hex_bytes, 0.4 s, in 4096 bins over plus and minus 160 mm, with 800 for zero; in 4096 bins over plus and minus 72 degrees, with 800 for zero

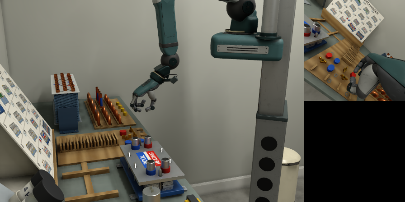R -36 421 1279, -1 100 -2, -97 -2 -25, 7, tips 17 31 106, 18 62 108, 6 44 74. Base. Camera 526, 0 28 96, 100 0 0

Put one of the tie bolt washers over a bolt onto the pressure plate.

95279AB397CE82F7BEEDE800800800800800800800800800800800801
